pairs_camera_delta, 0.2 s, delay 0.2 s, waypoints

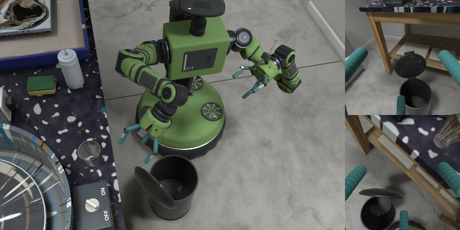R -116 110 1014, -54 74 40, -83 -38 -41, 102. L 266 -98 1184, -76 61 -23, -63 -78 3, 102. Camera 1825, 6 -54 -84

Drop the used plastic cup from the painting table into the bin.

R: position x=-94 y=-57 z=-89 rotation rx=-3.9 ry=-2.1 rz=-10.6 | L: position x=+0 y=+0 z=+0
